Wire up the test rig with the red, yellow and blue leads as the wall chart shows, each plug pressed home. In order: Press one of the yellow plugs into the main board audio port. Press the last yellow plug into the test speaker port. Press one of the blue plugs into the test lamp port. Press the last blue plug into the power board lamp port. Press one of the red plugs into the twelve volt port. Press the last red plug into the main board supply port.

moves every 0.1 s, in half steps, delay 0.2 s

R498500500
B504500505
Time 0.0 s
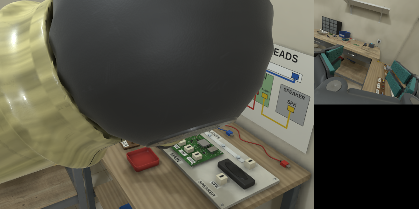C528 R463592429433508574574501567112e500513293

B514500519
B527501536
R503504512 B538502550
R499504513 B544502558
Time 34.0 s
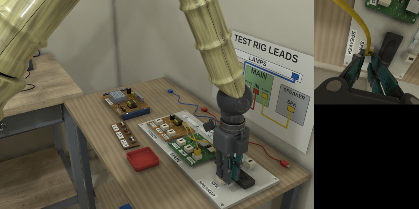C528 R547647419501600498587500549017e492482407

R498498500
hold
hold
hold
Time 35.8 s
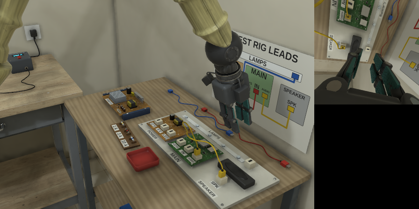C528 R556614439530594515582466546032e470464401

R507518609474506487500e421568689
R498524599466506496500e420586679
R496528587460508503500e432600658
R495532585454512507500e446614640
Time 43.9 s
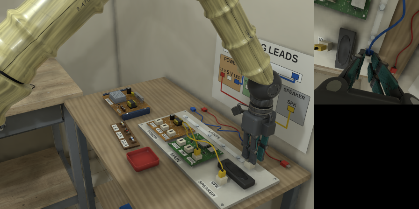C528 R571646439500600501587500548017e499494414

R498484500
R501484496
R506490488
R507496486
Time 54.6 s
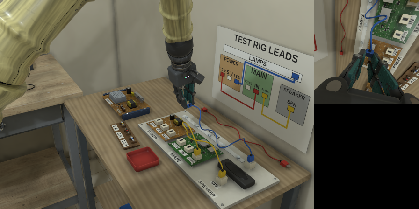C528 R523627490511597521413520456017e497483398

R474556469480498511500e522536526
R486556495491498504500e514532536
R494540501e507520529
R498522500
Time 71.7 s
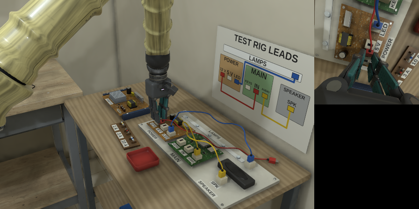C528 R500647502500600499413500451018e495497425

R493494512
R494496512
R494496510
R496498507
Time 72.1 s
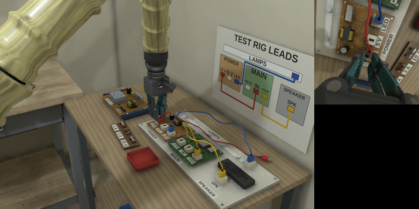C528 R499646505500600500413500451018e494497426

R497496505e505504497
R499494502500500500490
R500490500
R498486500
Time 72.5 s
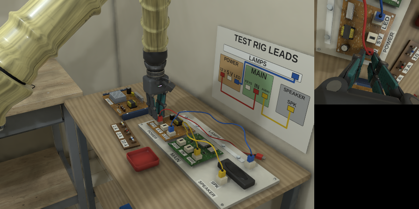C528 R499646506500600500413500451017e494497427

R495486505
R492490510
R491496514
R493500514
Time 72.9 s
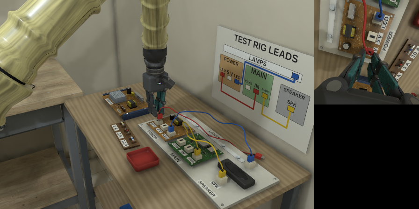C528 R498643506500600500413500451017e494496426

R496500507
hold
hold
hold
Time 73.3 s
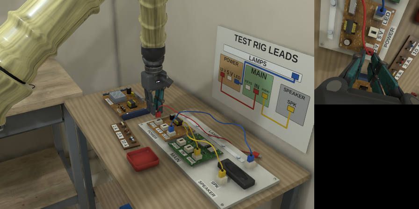C528 R497643509500600500413500451016e492496428

hold
R500500502504500501500
R502500501507500503500
R502498500505500503500
hold
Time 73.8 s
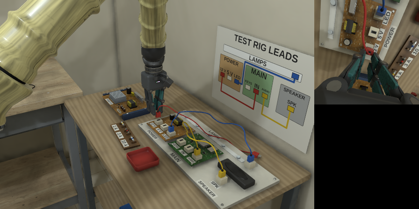C528 R497643509500600501413500451016e493496427

R498502500
R498504500
R498506500
R500508500
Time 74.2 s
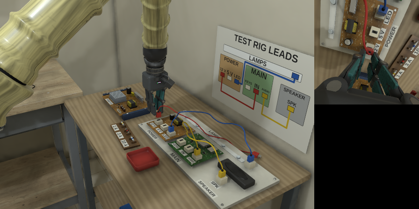C528 R497643509498600503413500451016e495497425

R500512500
R500514500
R498518499
R500522498
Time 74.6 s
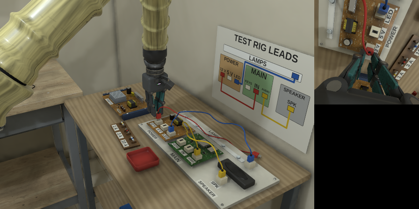C528 R497645509499600503413500451017e495498426

R500526498
R500528498
R500522500
hold
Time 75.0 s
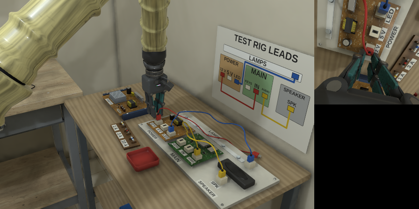C528 R497647509499600503413501451017e494499428

hold
R500514500
R500508500
R500502500
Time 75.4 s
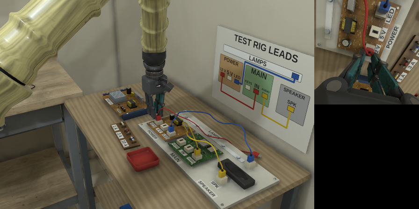C528 R497647509499600502413501451016e494499429

R500498500
hold
R498498500
hold
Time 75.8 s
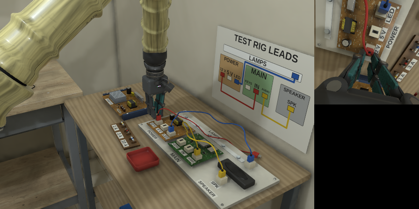C528 R497647509498600503413500451016e495499427

hold
R498498500500500500515
R498500500
hold
hold
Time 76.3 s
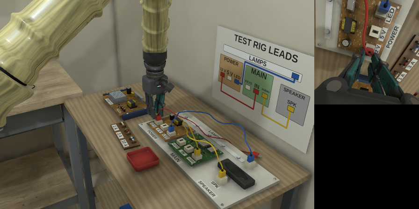C528 R497647509498600503413500451027e495499427

hold
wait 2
R500480500
R500456500
R500426498
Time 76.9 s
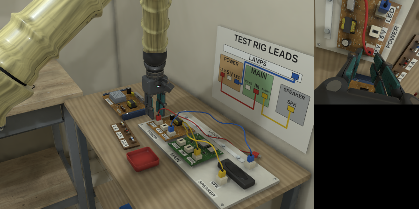C528 R497646509498600503413500451032e495499427

R503404497500506500500e493454450
R526408490505524495500e482446449
R551426482510544489500
R564448477514554489500
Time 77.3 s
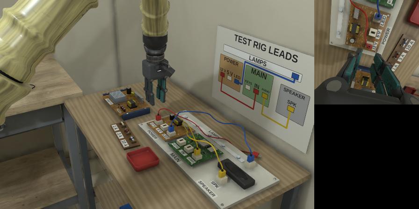C528 R498629508499600504411501455032e493491420

R568462476516558488500
R570474475518558490500
R570480475521558491503
R572484475523558493500
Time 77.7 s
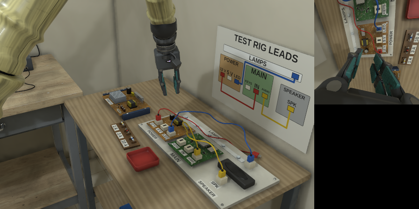C528 R513619503511599513401512495032e484479413

R570486475525558494500
R570488473525558494500
R570488473526558496500
R570490473526558498500
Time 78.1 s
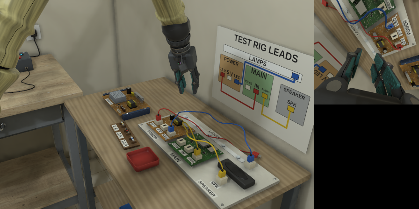C528 R529616498523595523410512541035e475473413

R571494471526558498500
R571498469522558499500
R568502466519558502500
R566506464516560500500
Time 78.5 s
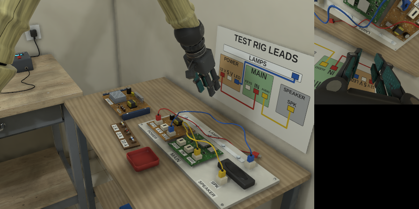C528 R545614491535589528437501578035e469471418

R563508463512562499500
R558514460504562501500
R554520459498562500500
R551528455493562496500e456570613
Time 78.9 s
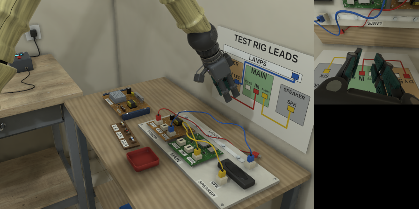C528 R560616483545588518479491597035e465475429

R547532456486562493500
R543536457483560490500
R541540456484558485500
R537554455485554481500
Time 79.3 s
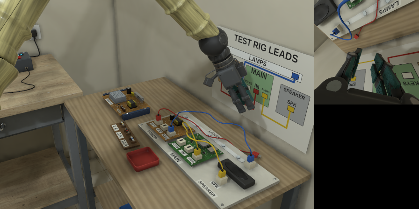C528 R572622472549586489526497596035e457489450

R531568456487548480500
R515576468491530486500
R501572479
R494552485
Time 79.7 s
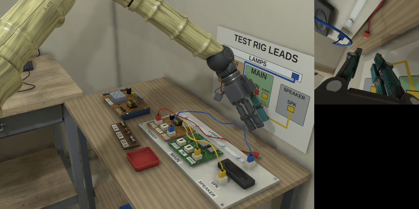C528 R580635462550578462560500580035e451517473

R494532491
R495514497
hold
R498500500
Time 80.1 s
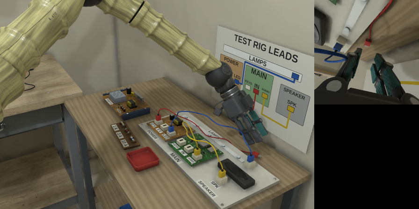C528 R579645460551576460562500579035e452529478

hold
R500502498500500500496
R501510494
R504520489500502500492
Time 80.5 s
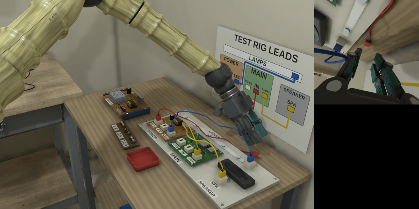C528 R579645460551576460562500579035e452529478

R505528486
R505532486
R503530493
R501526498
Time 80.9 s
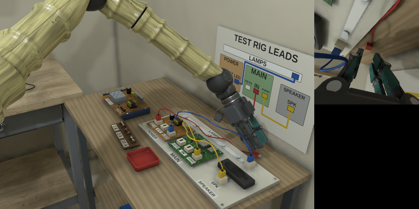C528 R580650457550577460563500578027e454532478

R500520498
R500512500
hold
hold
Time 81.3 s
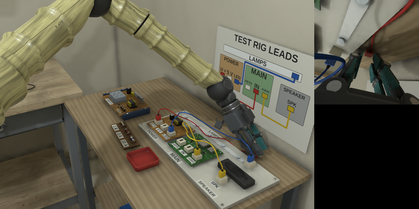C528 R580655456550576460562500578027e456536479

R498500499500500500473
hold
R500498500
hold
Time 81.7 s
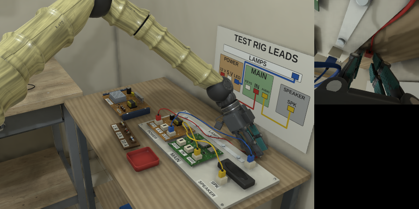C528 R580656456550576460562500578027e456536479

hold
hold
hold
hold
